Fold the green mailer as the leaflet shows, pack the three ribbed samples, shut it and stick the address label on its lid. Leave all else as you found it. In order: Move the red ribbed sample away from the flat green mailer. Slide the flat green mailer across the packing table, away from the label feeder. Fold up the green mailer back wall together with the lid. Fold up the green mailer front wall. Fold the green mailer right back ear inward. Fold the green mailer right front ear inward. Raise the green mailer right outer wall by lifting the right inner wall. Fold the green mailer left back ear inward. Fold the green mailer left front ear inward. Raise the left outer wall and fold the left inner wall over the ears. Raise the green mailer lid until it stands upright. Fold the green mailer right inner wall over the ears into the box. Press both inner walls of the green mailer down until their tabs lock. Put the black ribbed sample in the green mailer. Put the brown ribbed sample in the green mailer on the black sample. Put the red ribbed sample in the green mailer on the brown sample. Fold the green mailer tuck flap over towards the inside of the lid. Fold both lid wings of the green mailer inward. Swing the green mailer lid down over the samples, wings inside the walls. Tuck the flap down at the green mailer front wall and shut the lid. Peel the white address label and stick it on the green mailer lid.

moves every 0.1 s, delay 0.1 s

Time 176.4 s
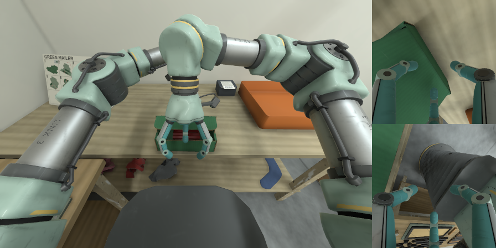C542 R498569301500596471498471404074t500455646i538523647m461522647e567523318 L500581369500600499502501600074t500545646i538477647m461478647e449531320 E500542

hold
R500501505 L500504497
R500503510 L500508494
R500505514500501500500 L500511492
R500506514 L499511491
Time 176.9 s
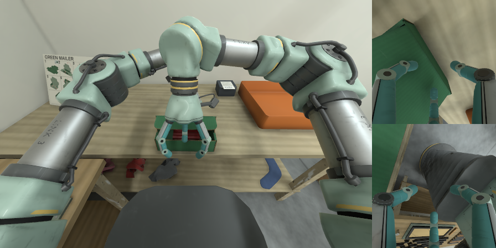C542 R498570304499596472498472404074t500455646i538523647m461522647e567524318 L500583368500600500502500600074t500545646i538477647m461478647e448533321 E500542

R500511510 L499508493
R500516505502500500500
R500520501503500500500 L500503497500501500500i501499500
R500522500504500500500 Lm500498500
R500522501504500500500 Li501498500
